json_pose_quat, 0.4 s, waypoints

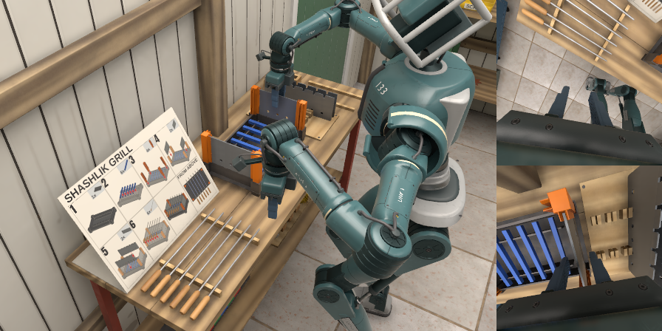R 433 -196 136, 0 0 -100, -24 -97 0, 38. L 312 362 222, 0 0 -100, 2 -100 0, 37. Base. Camera 161 1125 1041, 20 -72 -67, -96 -28 0
{"right": {"position": [0.433, -0.196, 0.136], "rotation": [0.001, 0.993, -0.122, 0.002], "gripper": 0.038}, "left": {"position": [0.312, 0.362, 0.222], "rotation": [0.000, 1.000, 0.009, 0.001], "gripper": 0.037}, "base": [0.000, 0.000, 0.000]}

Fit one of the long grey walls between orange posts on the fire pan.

{"right": {"position": [0.429, -0.208, 0.177]}}
